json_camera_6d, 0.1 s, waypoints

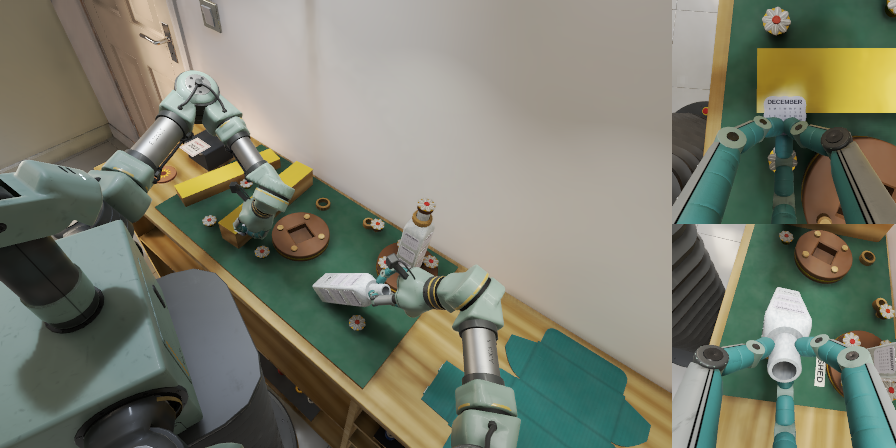R 96 144 814, -55 12 82, 78 -26 57, 23, tips 0 -19 146, 17 11 146, -16 11 146. L -245 12 1048, -44 34 83, 16 -88 45, 2, tips 0 7 147, 7 -4 146, -10 -6 147. Base. Camera 898, 4 -66 -75
{"right": {"position": [0.096, 0.144, 0.814], "rotation": [-0.289, -0.956, -0.049, 0.781, -0.265, 0.565], "gripper": 0.023, "thumb": [0.000, -0.019, 0.146], "index": [0.017, 0.011, 0.146], "middle": [-0.016, 0.011, 0.146]}, "left": {"position": [-0.245, 0.012, 1.048], "rotation": [-0.882, -0.334, -0.332, 0.164, -0.878, 0.449], "gripper": 0.002, "thumb": [0.000, 0.007, 0.147], "index": [0.007, -0.004, 0.146], "middle": [-0.010, -0.006, 0.147]}, "base": [0.000, 0.000, 0.000]}

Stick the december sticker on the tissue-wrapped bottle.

{"right": {"position": [0.096, 0.144, 0.814], "rotation": [-0.295, -0.954, -0.046, 0.781, -0.268, 0.565], "gripper": 0.008, "thumb": [0.002, 0.000, 0.136], "index": [-0.007, -0.005, 0.130], "middle": [0.007, -0.001, 0.133]}, "left": {"position": [-0.248, 0.005, 1.044], "rotation": [-0.885, -0.333, -0.326, 0.166, -0.879, 0.446], "gripper": 0.000, "thumb": [0.000, 0.003, 0.145], "index": [0.004, -0.002, 0.144], "middle": [-0.005, -0.003, 0.144]}, "base": [0.000, -0.001, 0.000]}
